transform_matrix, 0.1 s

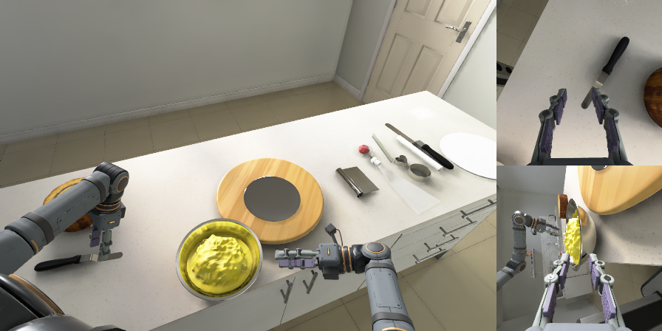R 461 80 999, -26 92 -30, 9 -28 -95, 35. L 278 559 1005, -45 17 -88, 36 93 -1, 46. Camera 129 36 1676, 65 29 -70, 41 -91 0
right matrix: 0.960 0.095 -0.264 0.461 0.280 -0.282 0.918 0.080 0.013 -0.955 -0.297 0.999; gripper: 0.035
left matrix: -0.814 0.364 -0.452 0.278 0.323 0.931 0.168 0.559 0.482 -0.009 -0.876 1.005; gripper: 0.046

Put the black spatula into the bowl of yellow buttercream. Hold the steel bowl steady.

left matrix: -0.673 0.593 -0.441 0.262 0.475 0.804 0.357 0.602 0.567 0.031 -0.823 1.004
